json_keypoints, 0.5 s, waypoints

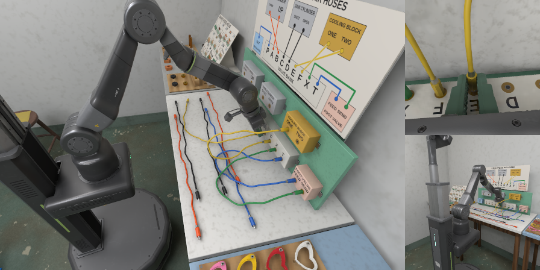R 707 -112 870, 42 -5 -90, 13 99 0, 12. Base. Camera 278 -635 1439, 24 70 -68, 94 -33 0
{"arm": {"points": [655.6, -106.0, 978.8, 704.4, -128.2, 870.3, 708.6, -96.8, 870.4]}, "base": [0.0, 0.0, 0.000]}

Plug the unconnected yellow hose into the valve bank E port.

{"arm": {"points": [667.0, -106.7, 978.8, 717.3, -124.1, 870.8, 720.0, -104.2, 870.7]}, "base": [-0.4, 0.1, 0.000]}
